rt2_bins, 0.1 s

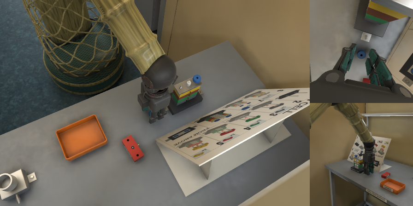R 887 -140 30, 1 0 -100, 98 -18 1, 38. Camera 1110 -380 760, -30 32 -90, 63 77 7

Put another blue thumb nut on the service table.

0 128 128 137 128 128 128 169
